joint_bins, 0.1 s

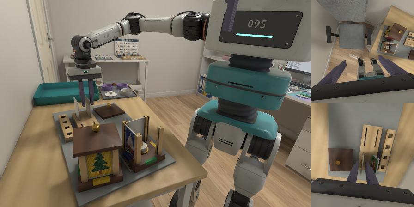R joints 66 89 -83 88 -90 73 -70, 359 -576 89, 0 0 -100, 93 -36 0, 24. L joints 132 16 -103 78 -50 98 -120, 436 60 442, 0 0 -100, 0 -100 0, 128. Torso joints 399. Base. Camera 785 76 428, -76 -50 -40, -57 82 7

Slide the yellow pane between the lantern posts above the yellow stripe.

128 128 128 128 128 128 128 1 128 128 128 128 128 128 128 255 128 128 128 128
